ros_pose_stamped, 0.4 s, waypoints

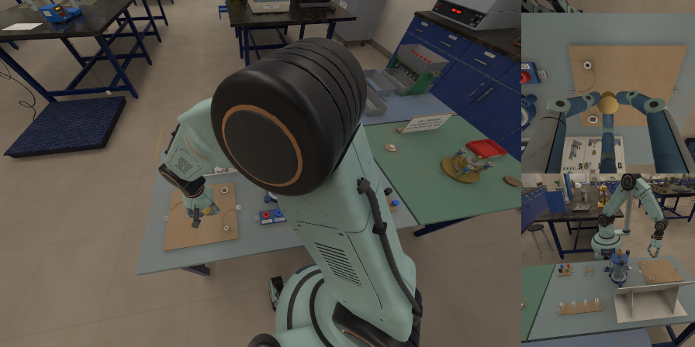R 317 350 127, 0 1 -100, 50 87 1, 26, tips 0 -21 146, 18 11 146, -19 11 146. Base. Camera 41 198 718, 56 -9 -82, -16 -99 0
pose: {position: {x: 0.3169, y: 0.3498, z: 0.1275}, orientation: {x: -0.260, y: -0.966, z: -0.005, w: 0.004}}
gripper: {position: 0.0264}
thumb: {thumb_x: 0.0000, thumb_y: -0.0209, thumb_z: 0.1461}
index: {index_x: 0.0181, index_y: 0.0113, index_z: 0.1462}
middle: {middle_x: -0.0186, middle_y: 0.0107, middle_z: 0.1456}
base: {forward: 0.0000, left: 0.0000, turn_left: 0.000}

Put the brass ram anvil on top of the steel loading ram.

pose: {position: {x: 0.3542, y: 0.2388, z: 0.2104}, orientation: {x: -0.256, y: -0.967, z: -0.001, w: 0.000}}
gripper: {position: 0.0119}
thumb: {thumb_x: 0.0000, thumb_y: -0.0103, thumb_z: 0.1414}
index: {index_x: 0.0043, index_y: 0.0014, index_z: 0.1394}
middle: {middle_x: -0.0077, middle_y: 0.0047, middle_z: 0.1407}
